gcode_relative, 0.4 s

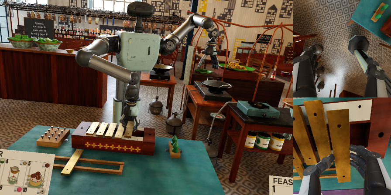R 464 -161 946, 1 0 -100, 41 91 1, 36, tips 0 -27 144, 23 26 147, 0 26 147, -23 26 146. L 313 464 1305, 0 0 -100, 0 -100 0, 126, tips 0 76 145, 23 -74 147, 0 -74 147, -23 -74 147. Base. Camera 1542 -545 1517, -87 39 -31, 38 92 9

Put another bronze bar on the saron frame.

T1 G91 G1 X-28.6 Y21.9 Z-25.4 A0.0 B0.0 C0.0 S21.2
T2 G91 G1 X0.2 Y0.5 Z-0.2
